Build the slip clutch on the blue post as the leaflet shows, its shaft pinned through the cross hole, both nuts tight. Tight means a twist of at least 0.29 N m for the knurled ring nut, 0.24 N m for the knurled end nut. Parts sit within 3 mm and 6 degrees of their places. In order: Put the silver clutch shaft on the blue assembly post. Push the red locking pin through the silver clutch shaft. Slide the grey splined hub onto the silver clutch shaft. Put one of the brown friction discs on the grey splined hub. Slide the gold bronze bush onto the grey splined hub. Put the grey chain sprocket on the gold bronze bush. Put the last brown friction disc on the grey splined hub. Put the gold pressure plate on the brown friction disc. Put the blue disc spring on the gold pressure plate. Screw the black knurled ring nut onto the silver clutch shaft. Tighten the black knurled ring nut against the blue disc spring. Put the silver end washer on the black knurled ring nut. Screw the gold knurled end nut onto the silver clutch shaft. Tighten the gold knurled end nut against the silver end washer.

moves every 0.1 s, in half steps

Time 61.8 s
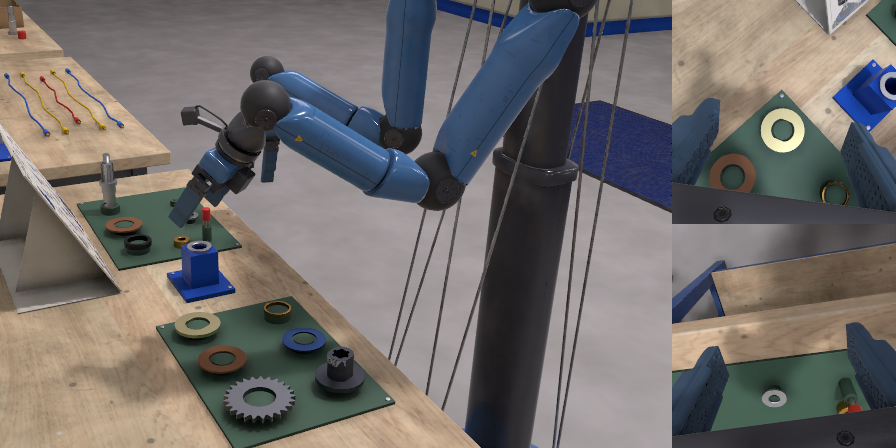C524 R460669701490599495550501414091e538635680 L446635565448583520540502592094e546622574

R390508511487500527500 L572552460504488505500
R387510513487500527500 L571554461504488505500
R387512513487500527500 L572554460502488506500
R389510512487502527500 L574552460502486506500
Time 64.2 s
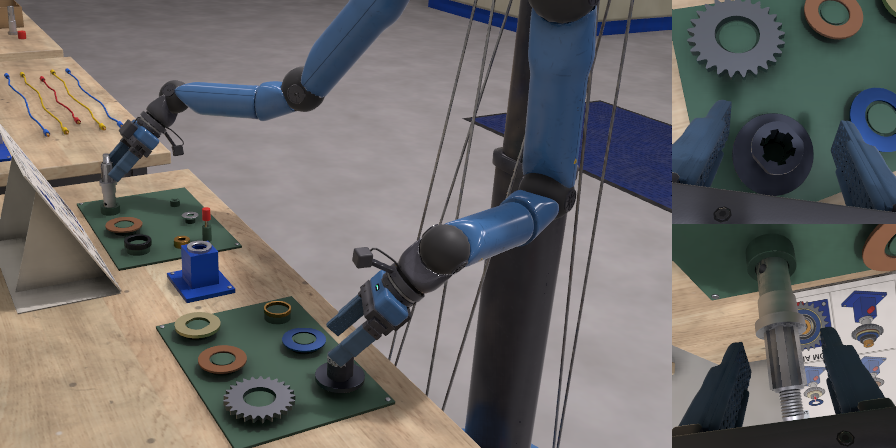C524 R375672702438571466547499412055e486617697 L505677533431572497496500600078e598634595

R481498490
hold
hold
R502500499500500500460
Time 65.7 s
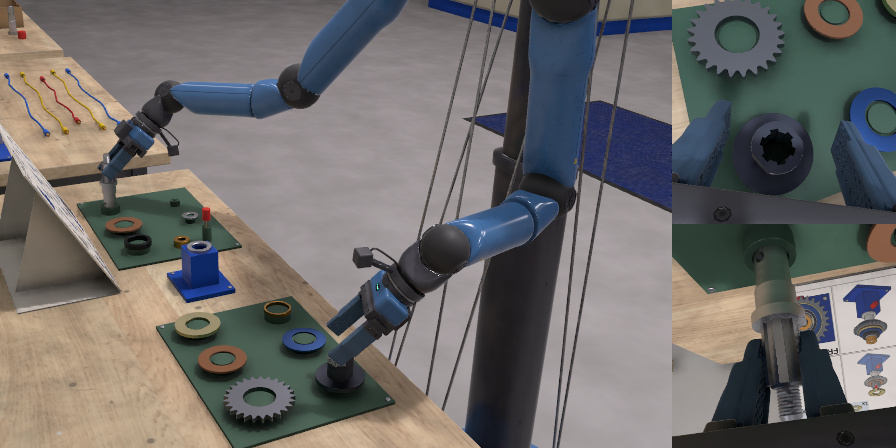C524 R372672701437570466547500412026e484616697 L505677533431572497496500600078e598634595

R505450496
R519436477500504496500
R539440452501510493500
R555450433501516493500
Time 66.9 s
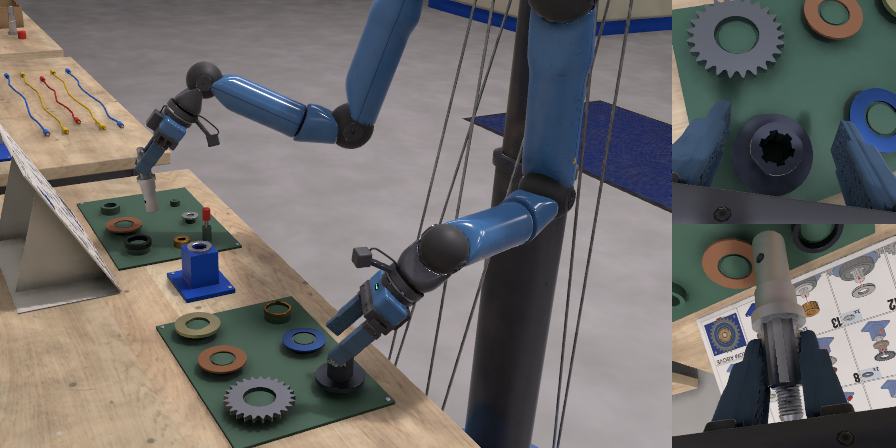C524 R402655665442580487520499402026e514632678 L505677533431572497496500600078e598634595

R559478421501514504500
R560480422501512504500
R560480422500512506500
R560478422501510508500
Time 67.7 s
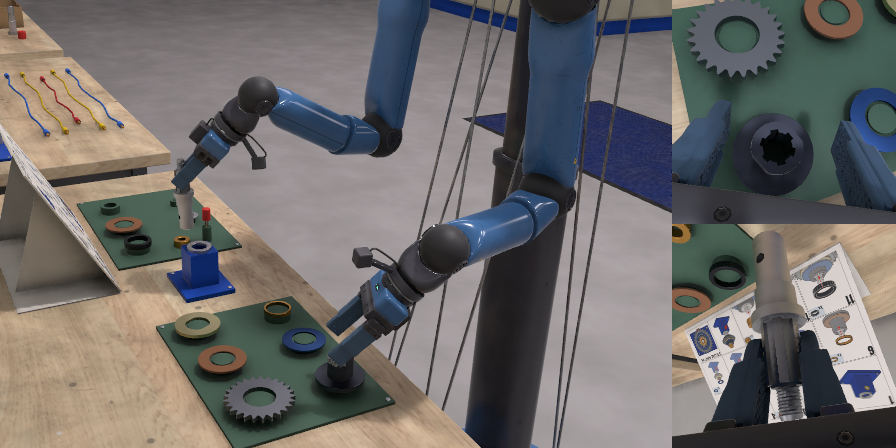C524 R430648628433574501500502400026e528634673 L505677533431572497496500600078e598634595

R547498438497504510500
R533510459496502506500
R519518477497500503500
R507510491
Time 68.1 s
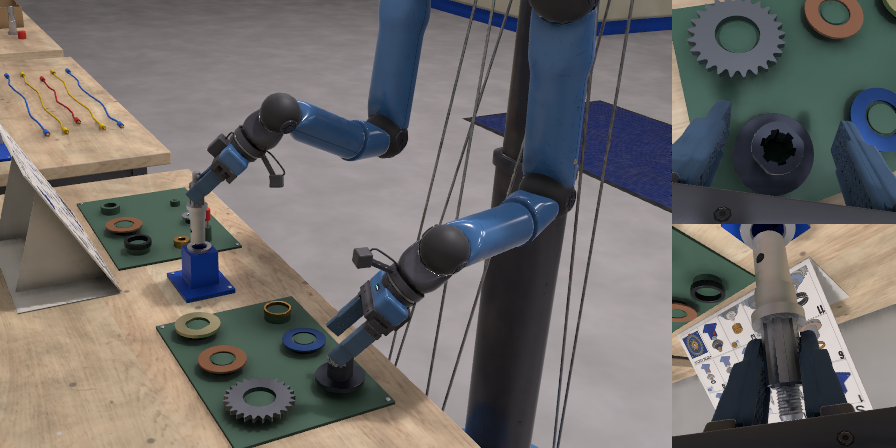C524 R437650618429571501498500400026e530634673 L505677533431572497496500600078e598634595

hold
hold
R503496501
R503496501501500502500
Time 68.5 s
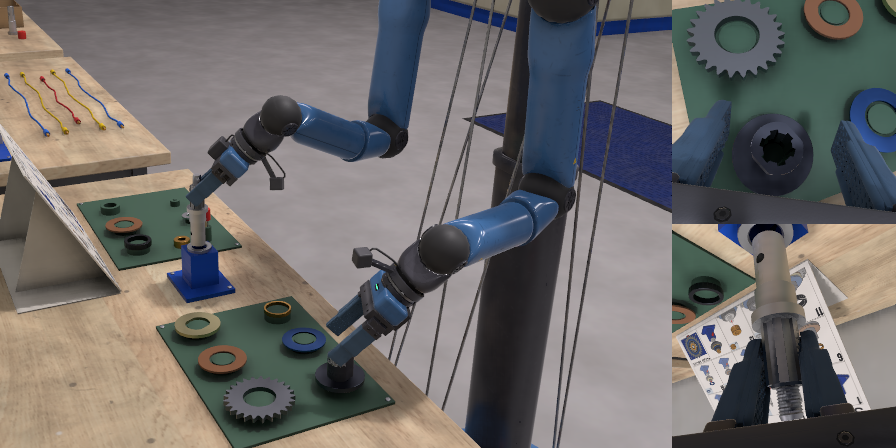C524 R437651618429571501498500400026e530634673 L505677533431572497496500600078e598634595

hold
R504500499
R504504500500502500500
R503508501
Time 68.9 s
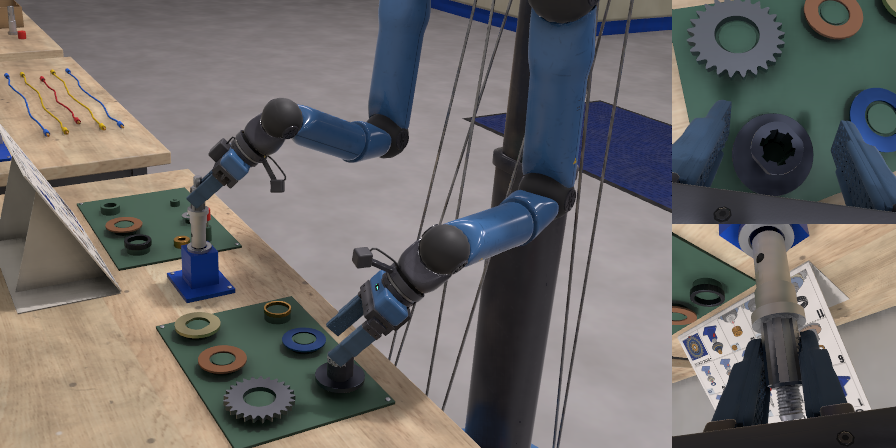C524 R437652618429570502498500400026e530634673 L505677533431572497496500600078e598634595

R503510501
R503512501501500502500
R502512499
R502516499
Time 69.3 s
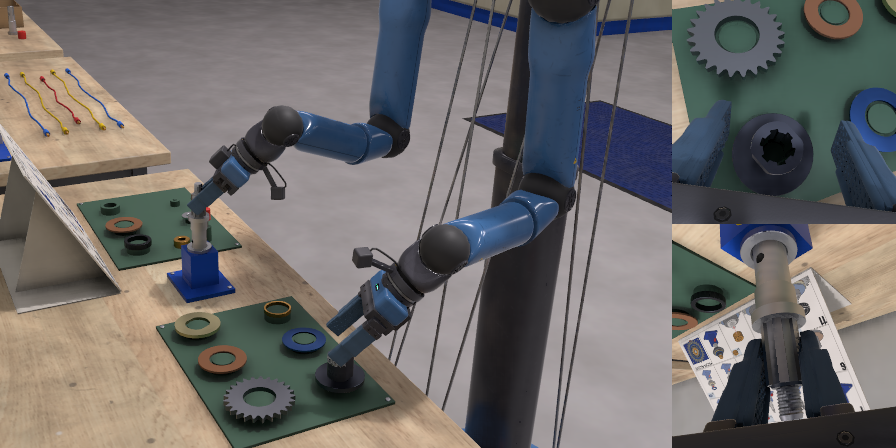C524 R437656618429570502497500400026e531634674 L505677533431572497496500600078e598634595

R500524500
R500530500
R503530501
R503522501
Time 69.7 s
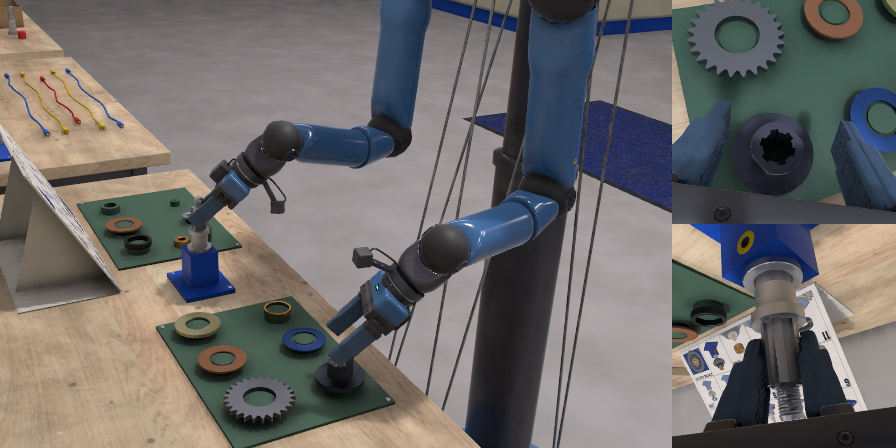C524 R437663618429570502497500400026e532635675 L505677533431572497496500600078e598634595

R502508499
hold
hold
R500500500500500500529
hold
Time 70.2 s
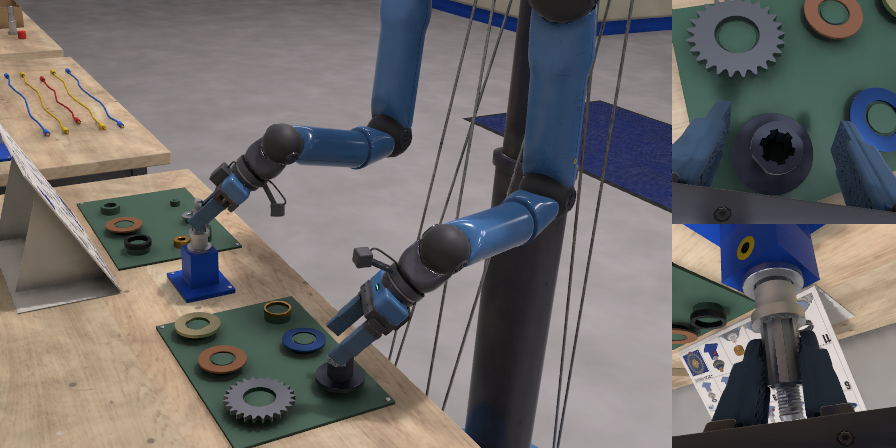C524 R437663618429570502497501400029e532635675 L505677533431572497496500600078e598634595

hold
hold
hold
hold
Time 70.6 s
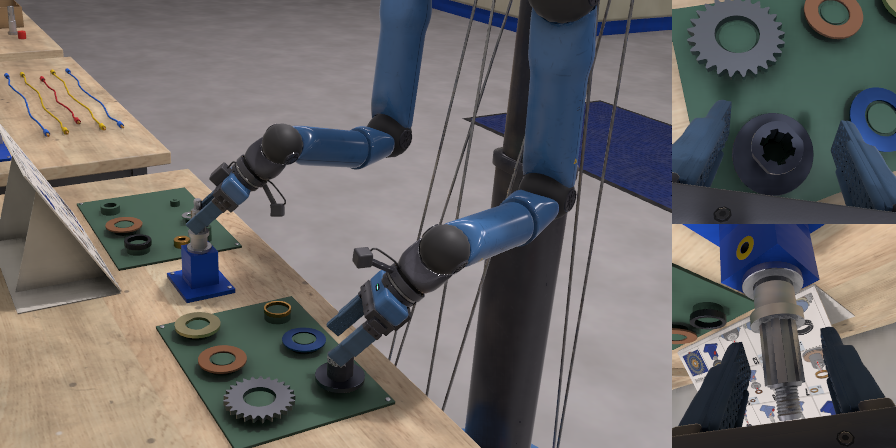C524 R437663618429570502497500400055e532635675 L505677533431572497496500600078e598634595

R515496500
R540488499
R553478505493504499500
R549468515483512494500
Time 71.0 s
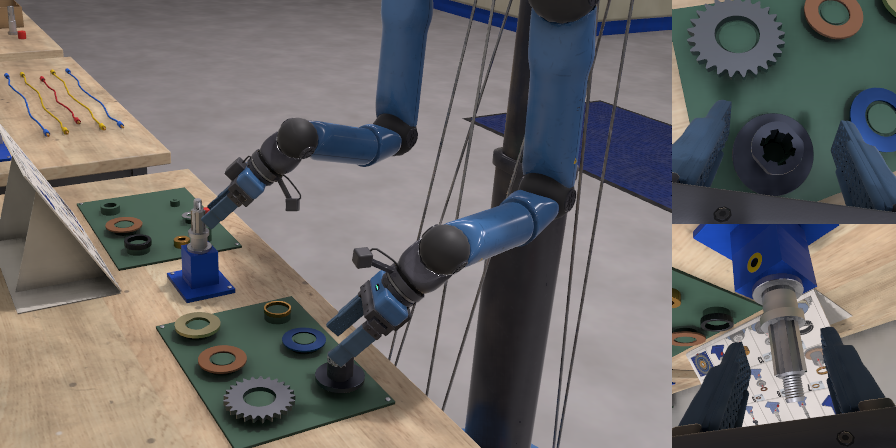C524 R446660619429571501495496400055e535635678 L505677533431572497496500600078e598634595

R533466523475520491500
R509468529465528488500
R494468535460532486500
R488470539459532484500
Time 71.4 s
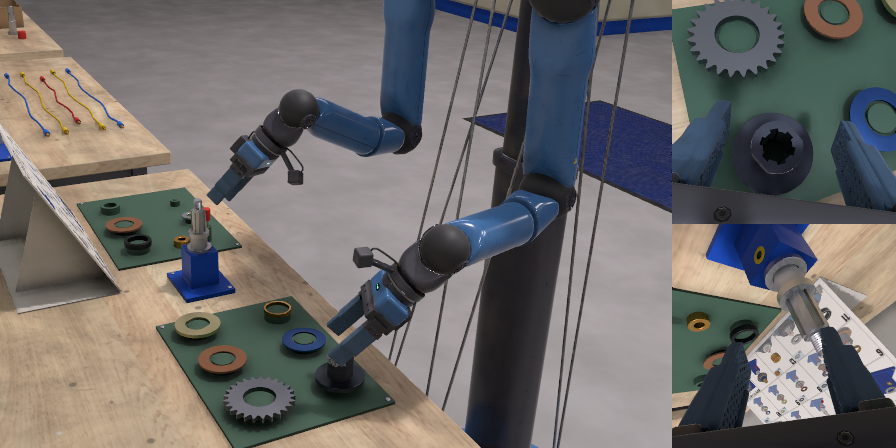C524 R448653625436577495473472408055e538635681 L505677533431572497496500600078e598634595

R487476542460534486500
R487480542462536485500
R488486541462536485500
R488490539463536487500
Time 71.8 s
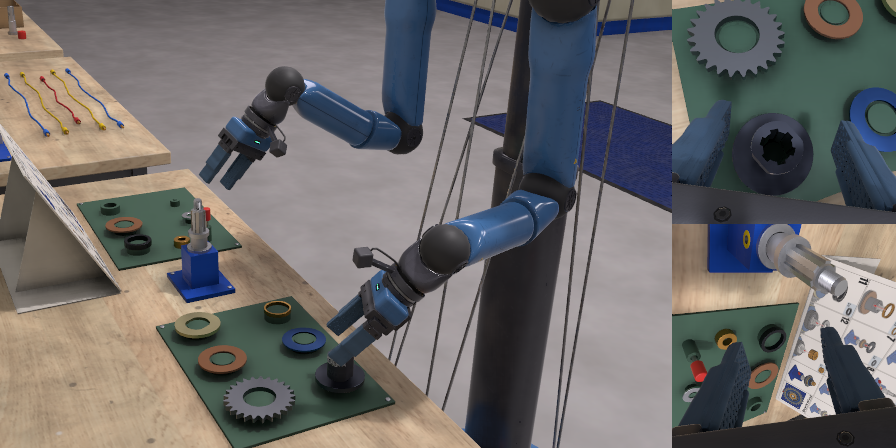C524 R445649635443581487446451431055e539635682 L505677533431572497496500600078e598634595

R488494541464538486500
R487498542464538484500
R487500542464538484500
R487502542464538486500
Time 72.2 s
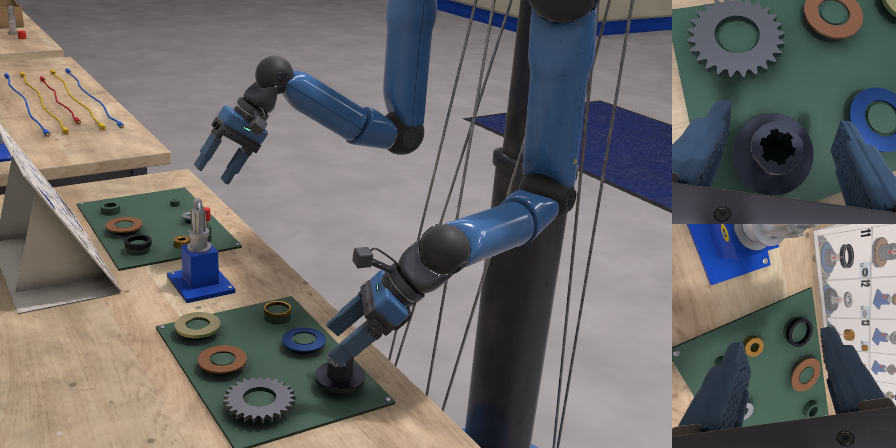C524 R442648644448583480424444466055e539635681 L505677533431572497496500600078e598634595

R487504542464536486500
R488508539464536486500
R487512537464538484503
R488518535463536482500
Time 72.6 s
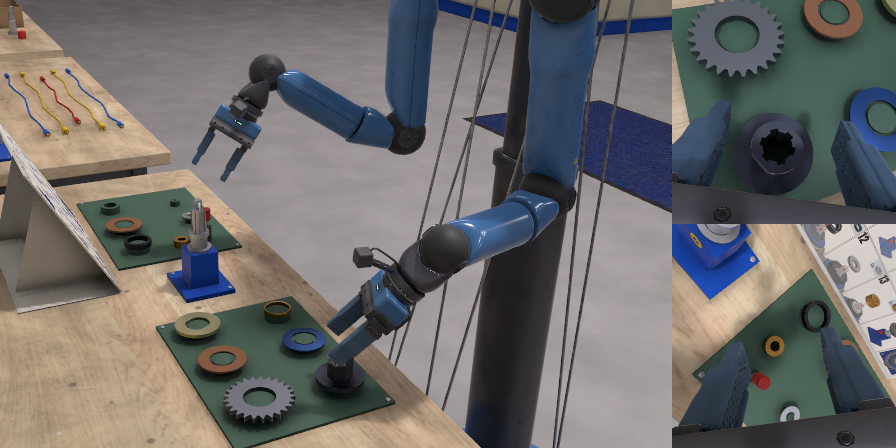C524 R439651653451582470413450505055e540635681 L505677533431572497496500600078e598634595

R488524535463534482500
R489530532463534482500
R490534530463532482500
R490538528462532481500
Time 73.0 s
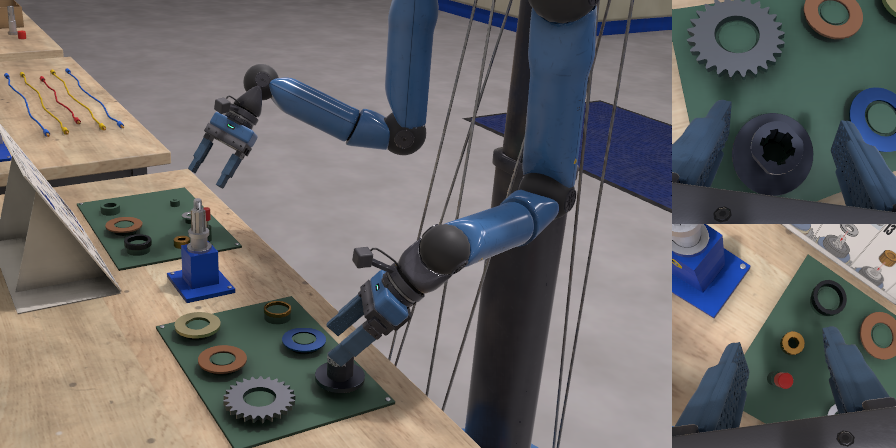C524 R437657659453579460413467536058e540635680 L505677533431572497496500600078e598634595

R491540525462532481500
R493540525462530481500
R494536522467524483500
R493528516476518488500
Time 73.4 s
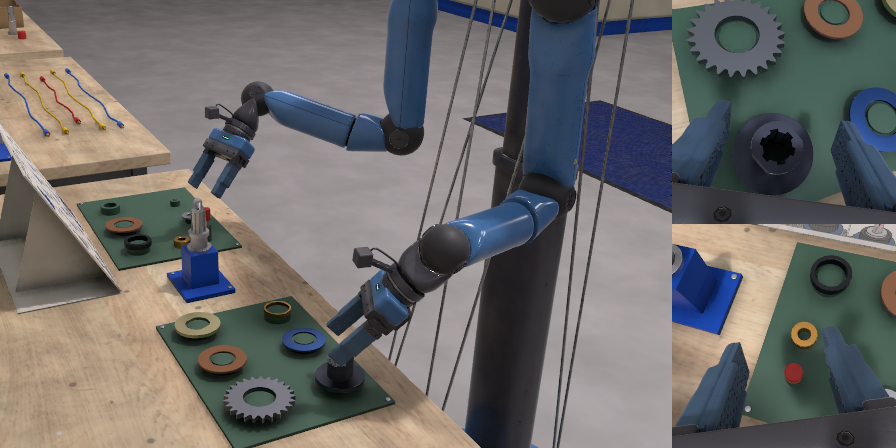C524 R435666664455573449421493560058e539635680 L505677533431572497496500600078e598634595

R495516509486512493500
R500506504494506496500
hold
hold
hold
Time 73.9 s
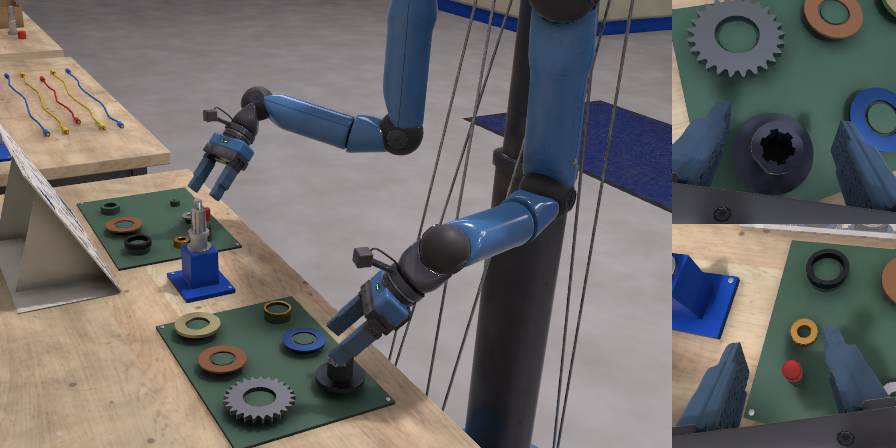C524 R434668665454571446424500565058e539635680 L505677533431572497496500600078e598634595

hold
R498518501500500500484
R497538499
R497542499
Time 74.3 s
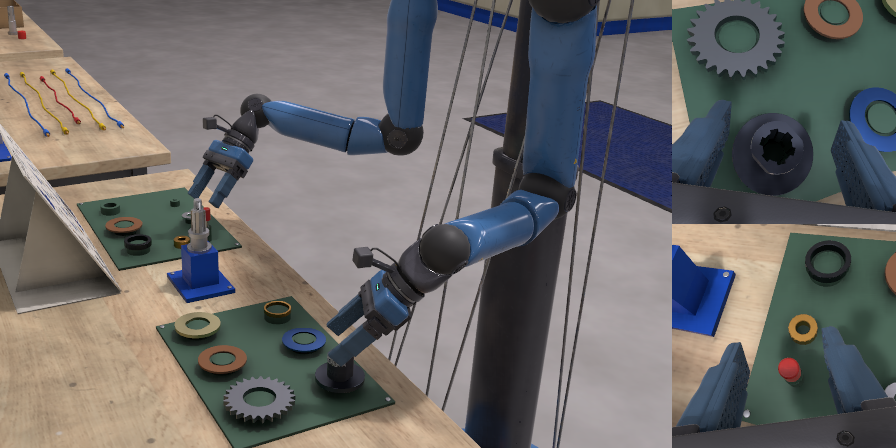C524 R434673665454571446424501565050e539635680 L505677533431572497496500600078e598634595

R500538500
R500532500
R500526500
R500514500
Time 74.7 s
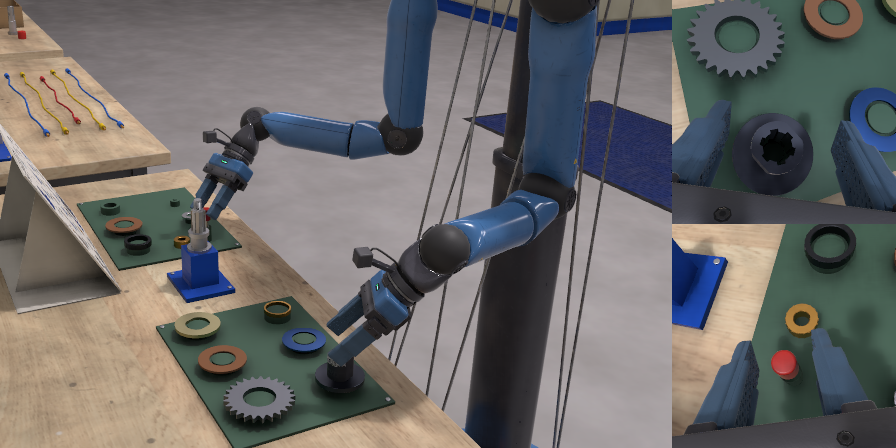C524 R434680665454571446424501565042e539635680 L505677533431572497496500600078e598634595

R500506500
hold
hold
R501498502501500502460
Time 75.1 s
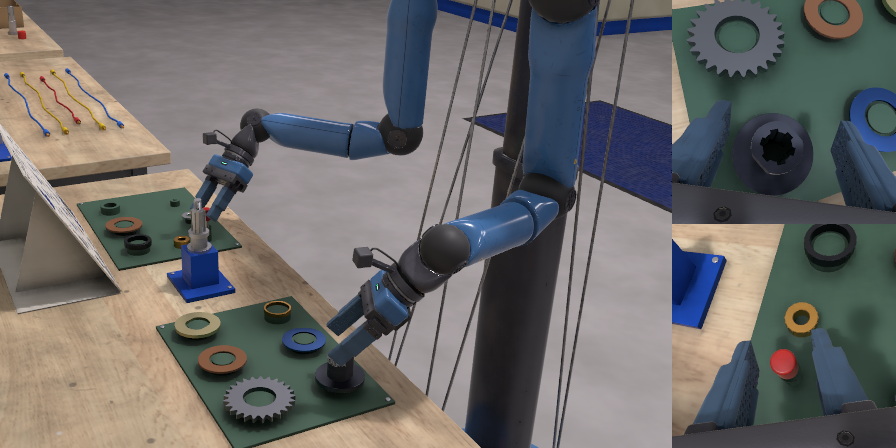C524 R434680665454571446424500565042e539635680 L505677533431572497496500600078e598634595

R503498501501500502460
R502500499500500500460
R500500500500500500463
hold
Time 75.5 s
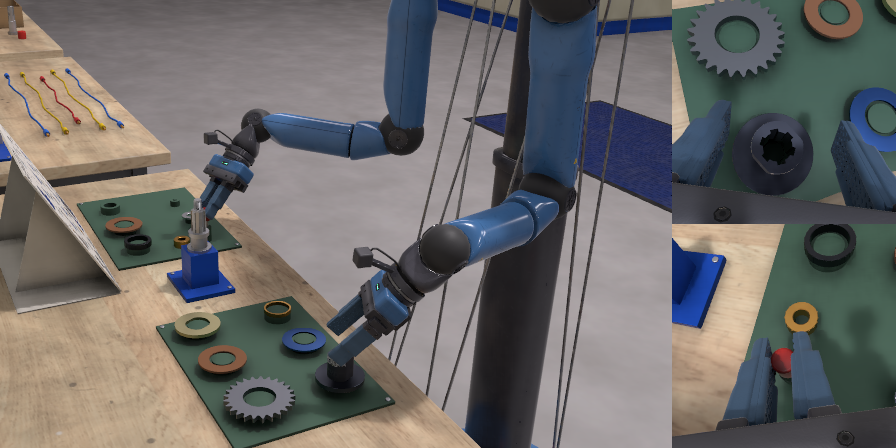C524 R434680665454571447424500565016e539635680 L505677533431572497496500600078e598634595

R500500500
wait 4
R500474500
R502450499502498499500
R506444493509488507500
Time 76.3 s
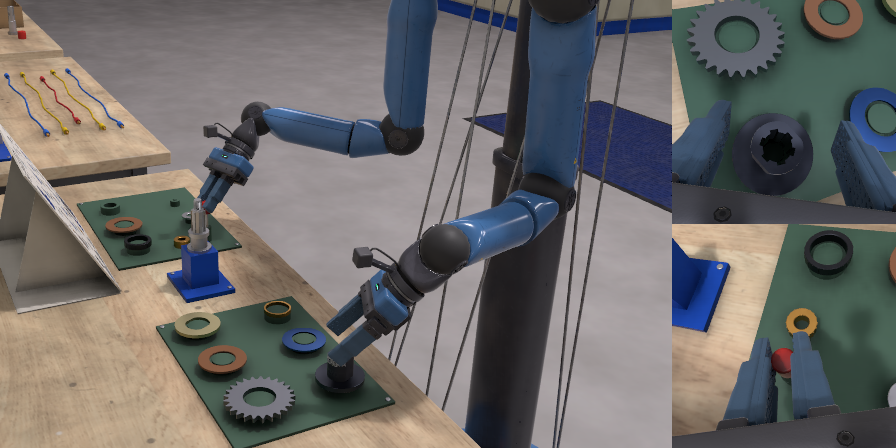C524 R434675665454571447424499565016e539635680 L505677533431572497496500600078e598634595

R513450484520476518500
R522472474533462530500
R528492467543450539500
R530502467547444542500
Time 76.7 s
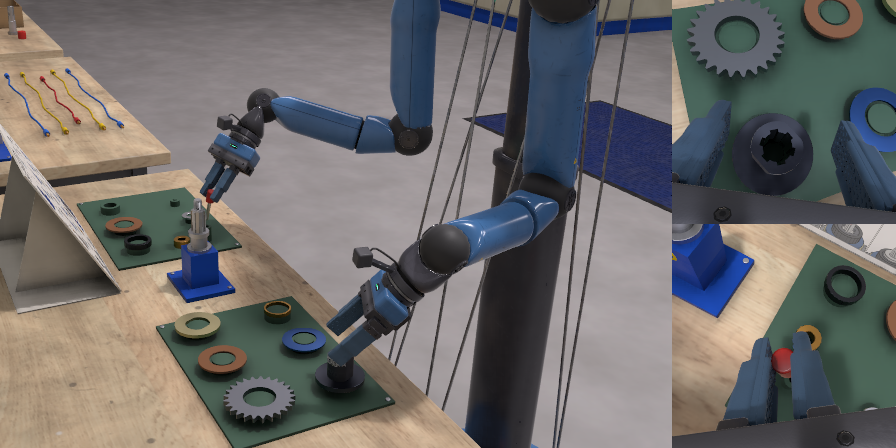C524 R439668660453574452413469538016e545634679 L505677533431572497496500600078e598634595

R530502467546444540500
R529502465546442540500
R529502465546442540500
R530502467547442537500
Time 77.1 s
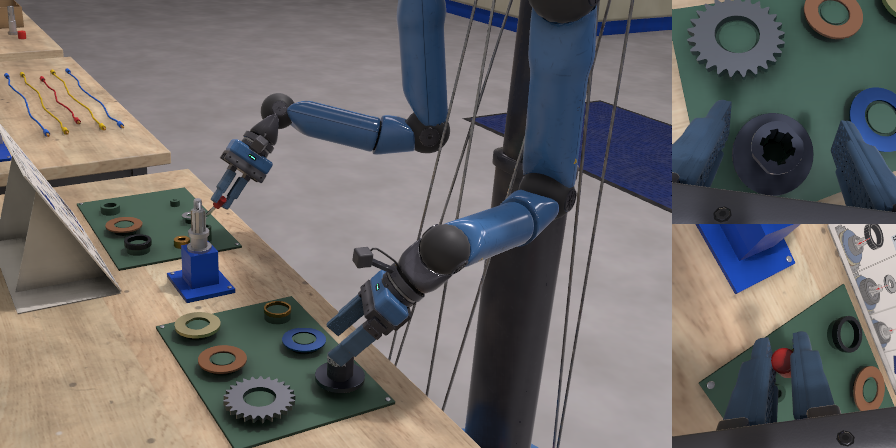C524 R445669652450575457423438482016e554633681 L505677533431572497496500600078e598634595

R530502467547442537500
R530502467547442537500
R529500465547442537500
R529502465546442535500
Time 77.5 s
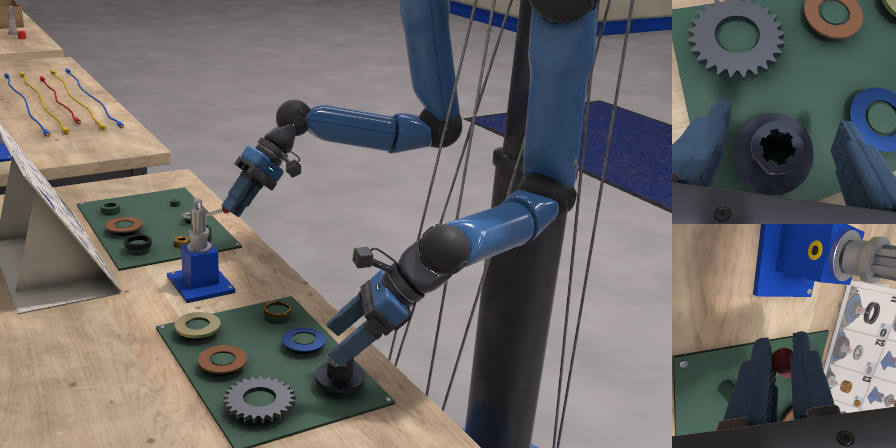C524 R452669645446575462462438431016e561631686 L505677533431572497496500600078e598634595

R529502465548442535500
R529500465549442536500
R529500465547442537500
R528502467546444533500
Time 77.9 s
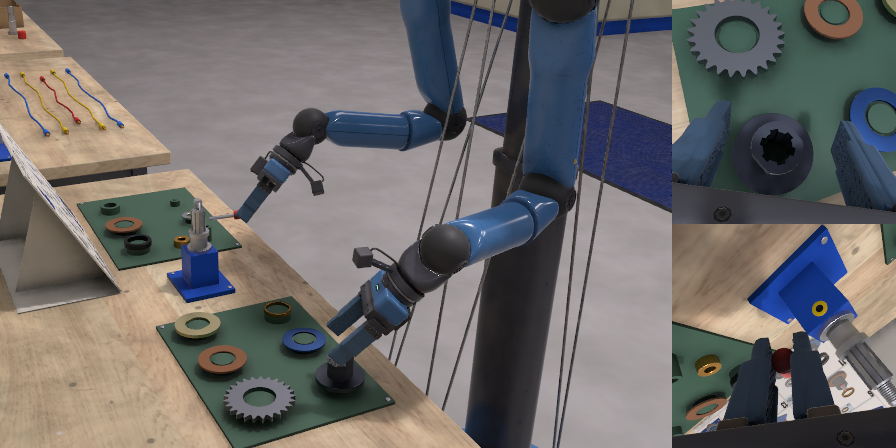C524 R458670637442573465514466407016e564630694 L505677533431572497496500600078e598634595

R527500470542450531500
R520500475536460525500
R514500481524470518500
R507500491513484510500
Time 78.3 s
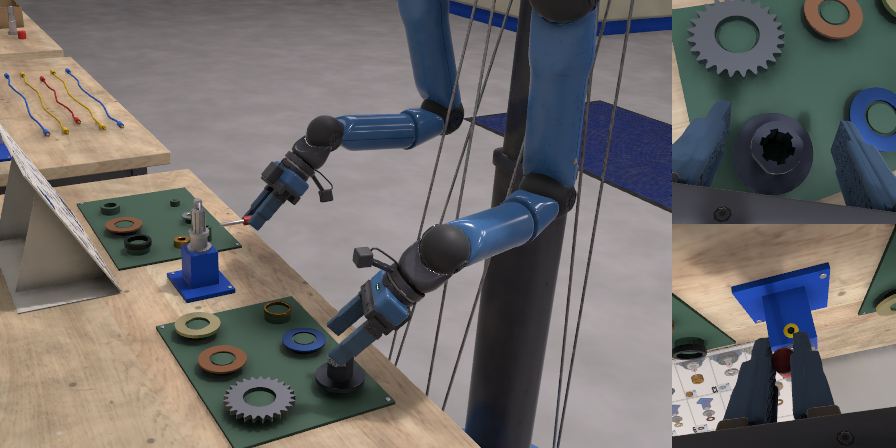C524 R463670631438571465547498412016e563629700 L505677533431572497496500600078e598634595

hold
hold
R497522499
R495544498
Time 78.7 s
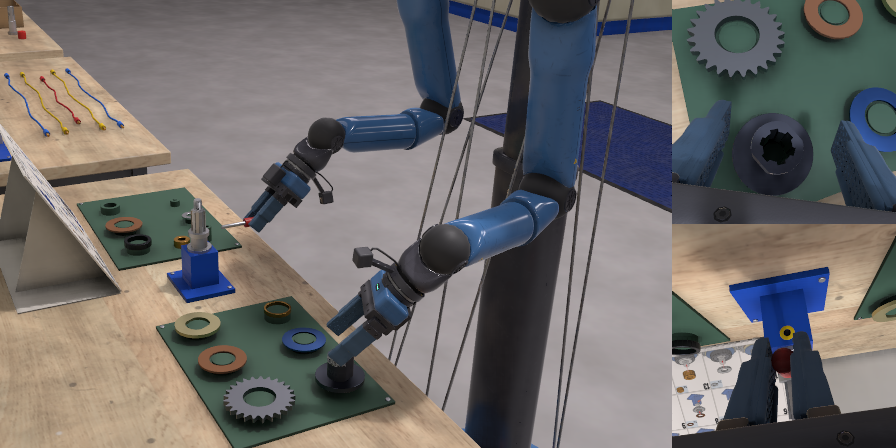C524 R463672631438571465549500413016e562629700 L505677533431572497496500600078e598634595

R495550498
R495548498502500499500
R492538497
R491524495
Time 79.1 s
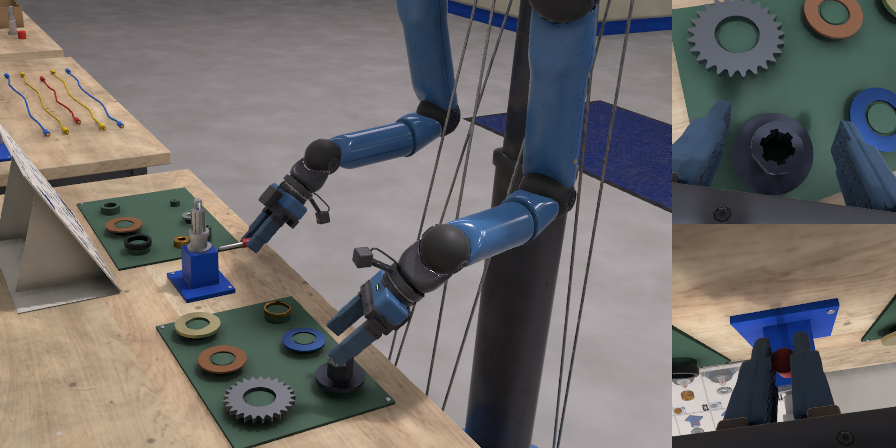C524 R461682630438571466549500413016e560630698 L505677533431572497496500600078e598634595

R489510494
R486502493
R484500493
R484500491
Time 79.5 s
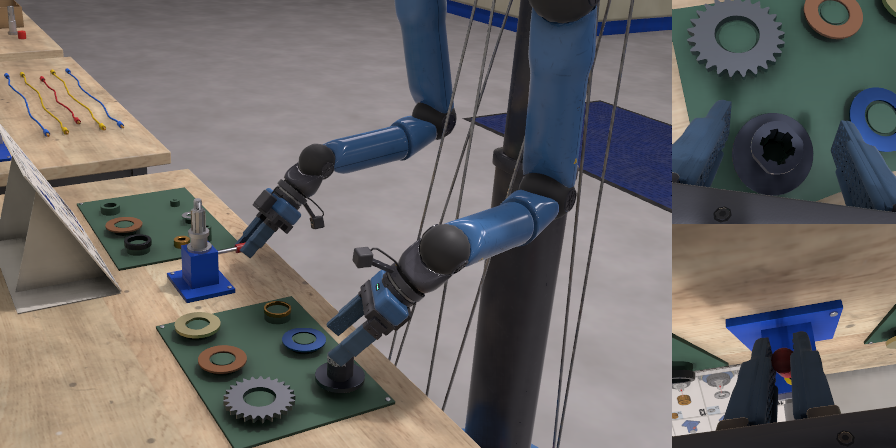C524 R458684629438571466549500413016e558631696 L505677533431572497496500600078e598634595

R481500490
R478500487
R475500486
R473498485
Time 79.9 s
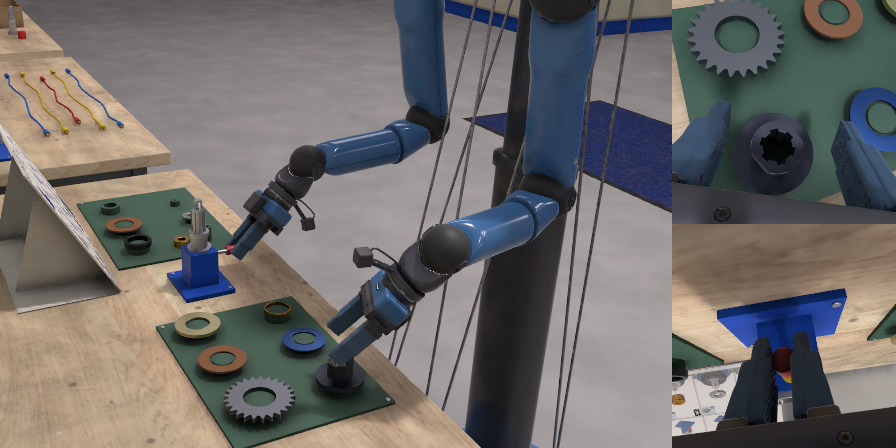C524 R453684626438571466549500413016e554632693 L505677533431572497496500600078e598634595

R473500485
R473500485500502500500
R484500491
hold
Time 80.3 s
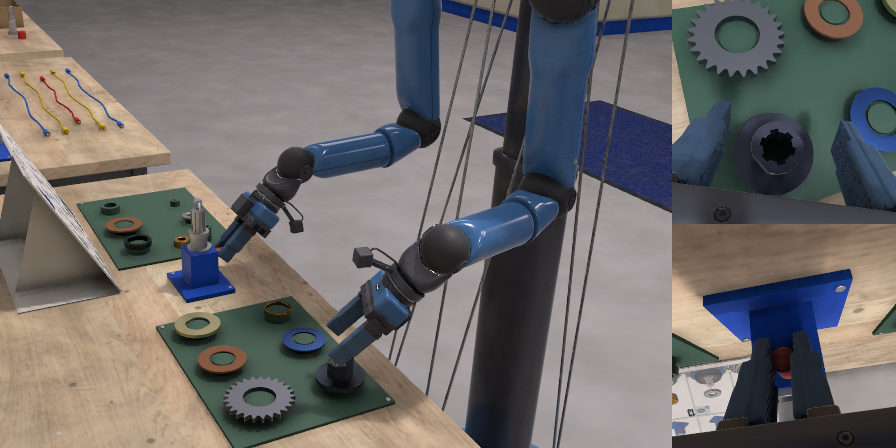C524 R448684623438571467548500412016e549634689 L505677533431572497496500600078e598634595

hold
L502516499500500500484
L504532499
L504532499
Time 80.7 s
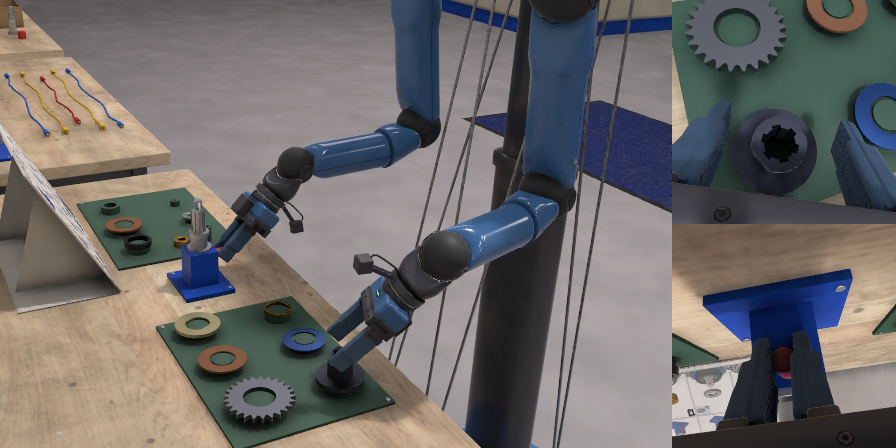C524 R448684623438571466548500412016e549634689 L505680533431572497496500600078e598634595

L502528499
L500526500
L500522500
L501514502
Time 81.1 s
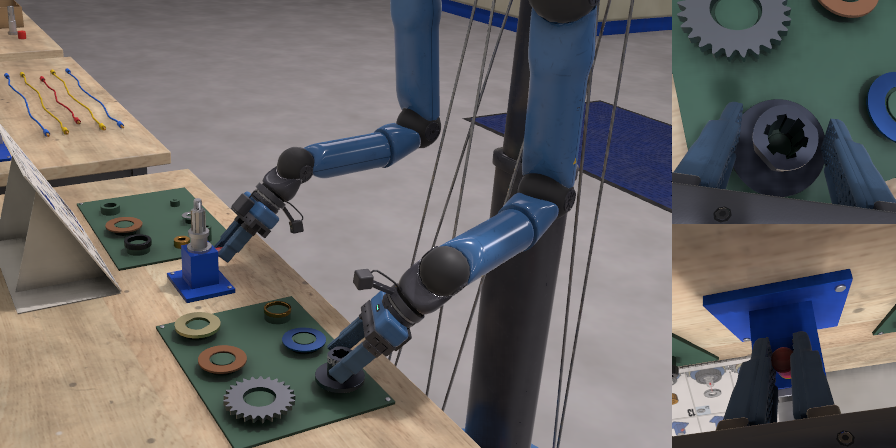C524 R448684623438571466548500412016e549634689 L505686533431572497496500600062e597634595

hold
hold
R500500500500500500526 L500500500498498501460
L500500500498498501460
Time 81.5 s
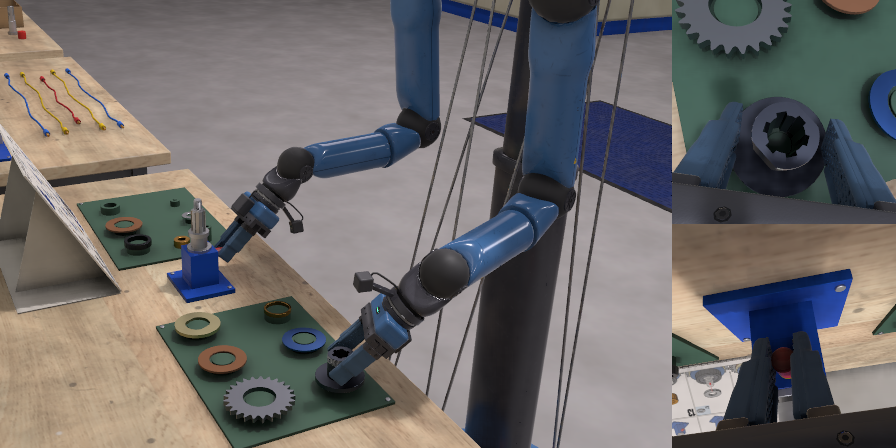C524 R448684623438571466548500412016e549634689 L505687533430572496495500600062e598634595

L500500500500500500460
hold
L500500500500500500460
L500500500500500500460
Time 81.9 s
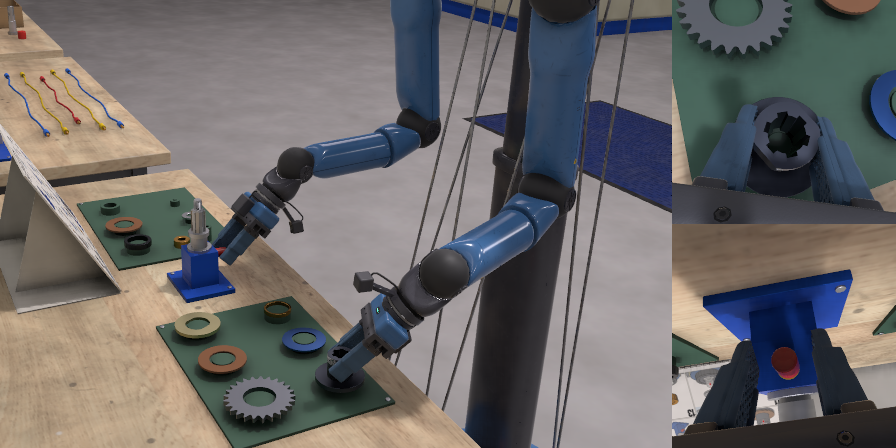C524 R448684623438571466548500412042e549634689 L505687533430572496495500600042e598634595

L500500500500500500490
L500500500500500500490
L500500500500500500490
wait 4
R514476509 L500474500
R523454521497504497500 L496448506500502500500
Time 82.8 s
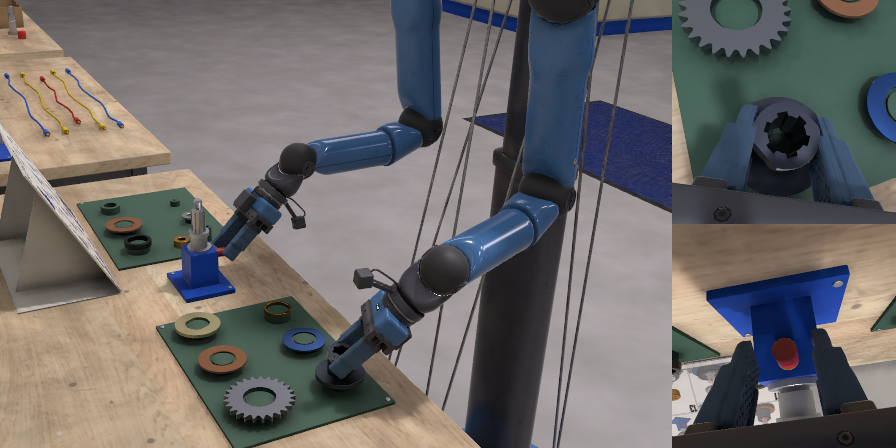C524 R449682624438571467548500412042e550633690 L505686533431572496495500600042e598634595

R506448532481524490500 L477436529500508500500
R477448539465548482500 L459440555500514500500
R455452544454562475500 L448448568500516500500
R439460548448568473500 L443456572500516500500
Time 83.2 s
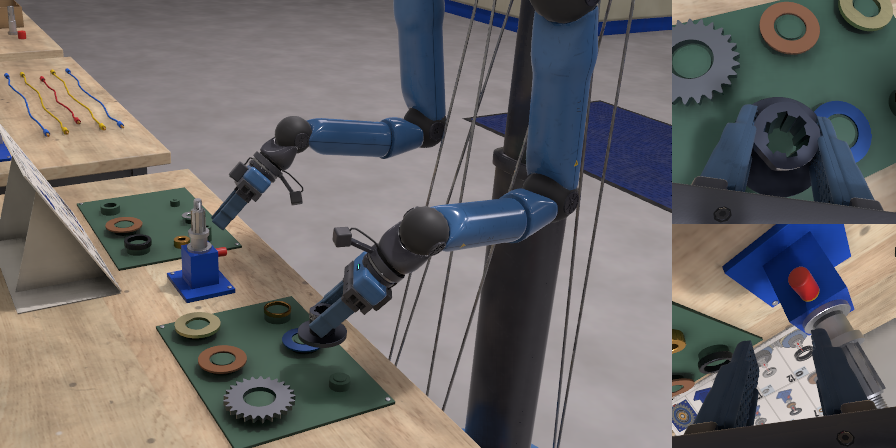C524 R444669633437572470510468406042e552633689 L496672545432573503505500600042e598634594

R429468550447570474500 L442460575501516502500
R428474552447570476500 L442460575501516502500
R434482550447568476500 L442458575501516502500
R439488548446570478500 L443456574500516500500
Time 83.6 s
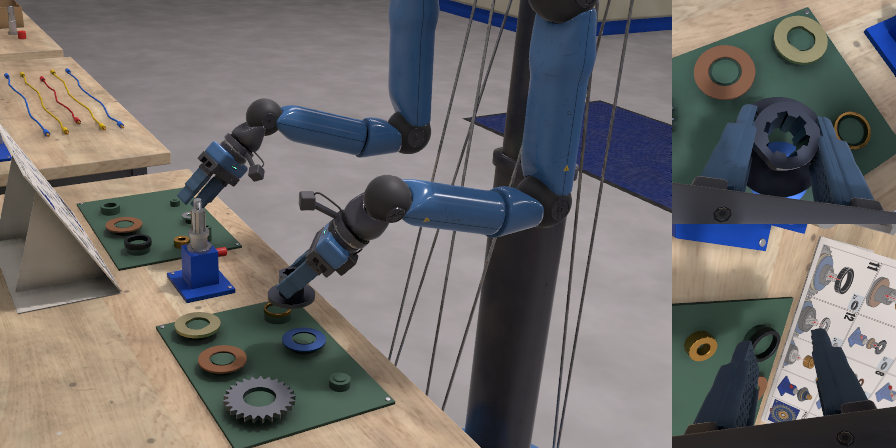C524 R430665643436572473462440430042e543635682 L484665559432573511516500599042e595635589

R438494549446570478500 L443458574500514500500
R434498550444570479500 L443458574501512502500
R432500551442570480500 L443458574501512502500
R434504550443568482540 L443460574501512502500
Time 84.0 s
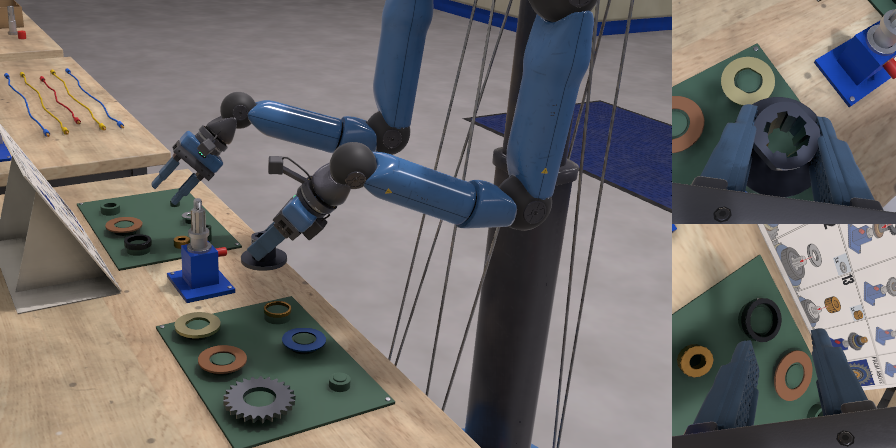C524 R414664655435572477426433499042e532635679 L470655578434573518526500596042e585635585

R437508547443568482540 L443460572501510502500
R439514546441568482540 L443458572501508502500
R436524549441566482540 L443458574500508500500
R432536551441566482530 L445458573500506500500
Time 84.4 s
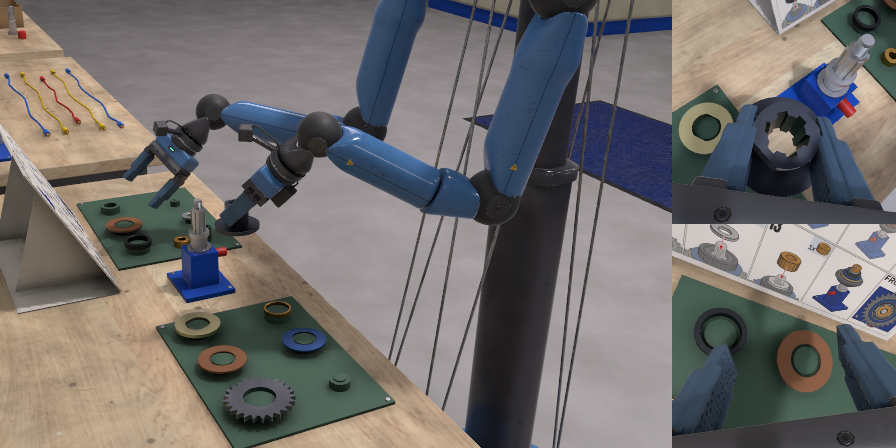C524 R399669666434572479434458562082e519633680 L457647594435573522532500595042e572633585

R435544547441564482500 L443462574501506502500
R443548542444560484500 L442470575501506502500
R458540534454548488500 L442482575501506502500
R471528524467534492500 L443492572
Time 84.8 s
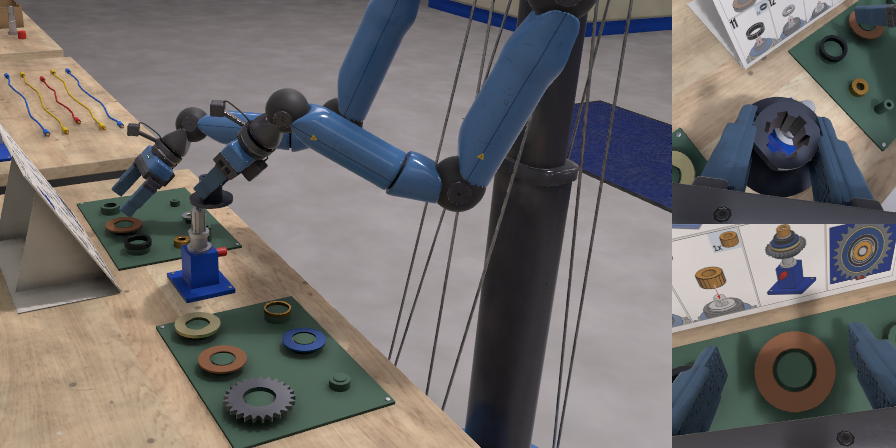C524 R387679674433571478464495593093e507630682 L443643611436573525536500593042e557629589

R487514511483518494500 L455502559501502502500
L469514542501502502500
L487528520501502502500
L499534503
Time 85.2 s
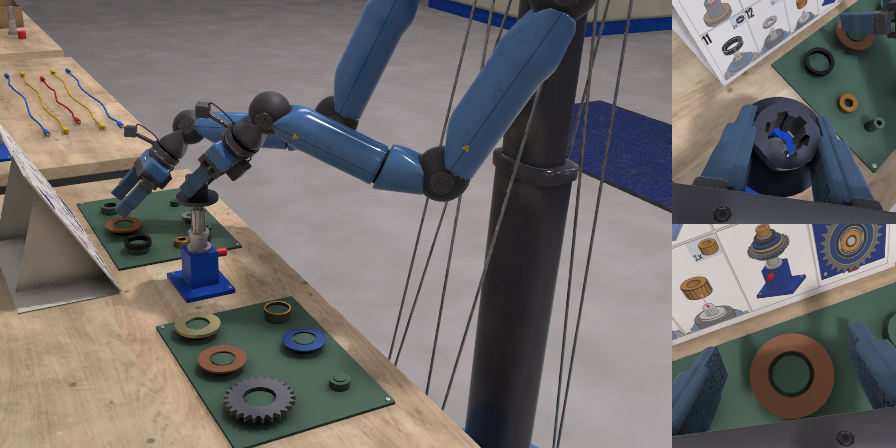C524 R386680675433571478469501595093e504629682 L437648620436572526537500593042e551626593

L505522496
L503506497
hold
hold
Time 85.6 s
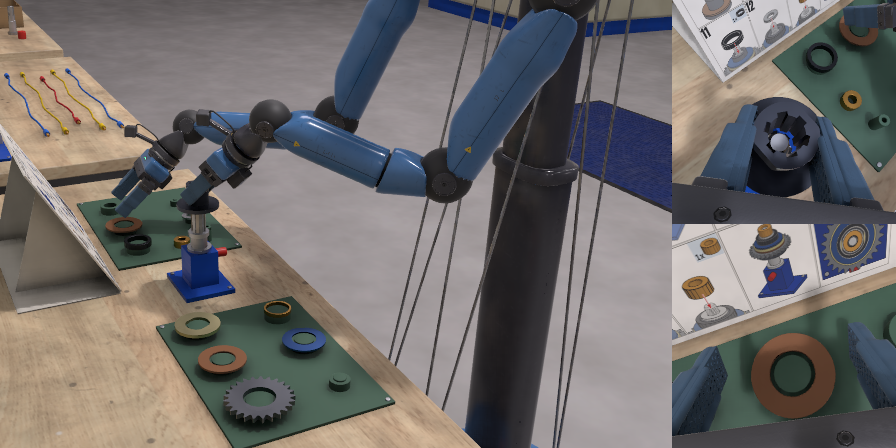C524 R386680675433571478469500595093e504629682 L437650619436572526537500593042e552626592

hold
hold
L504494499
R502498499
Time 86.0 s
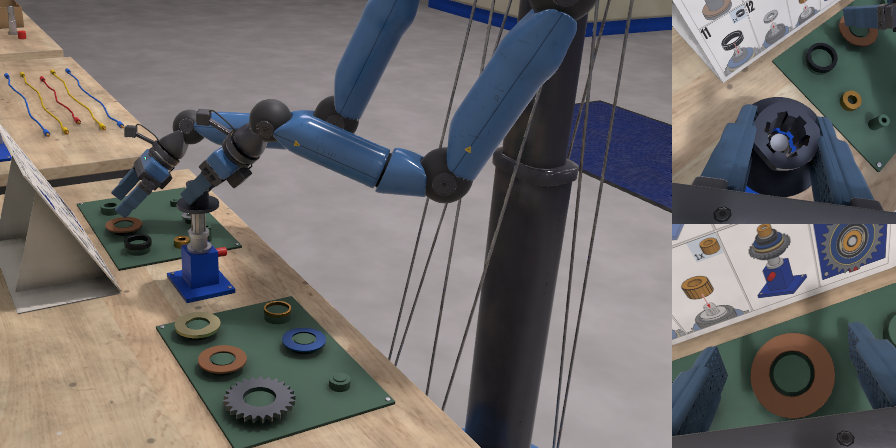C524 R386680675433571478469500595093e504629682 L437650619436572526537500593042e552626592

L504496499
R502498499
hold
hold
L500502500
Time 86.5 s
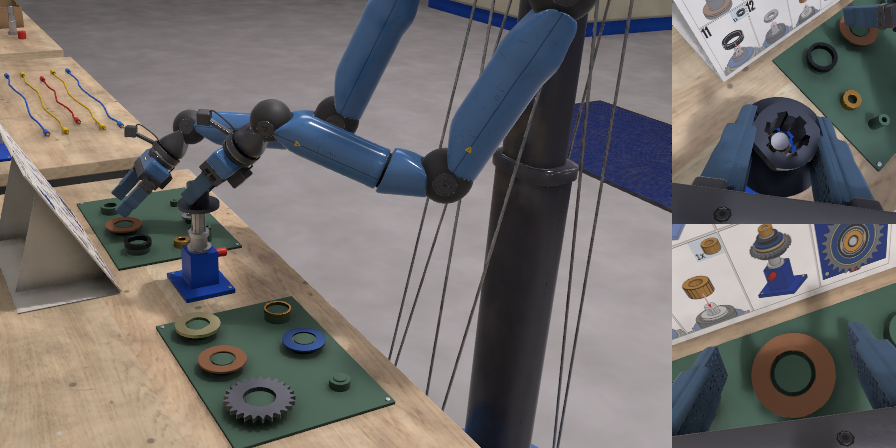C524 R386680675433571478469500595093e505629682 L437650619436572526537500593042e552626592

R503500501 L500510500501500502500
R503514501500502500500 L502514499
R501530502 L502518499
R500532500 L502524499
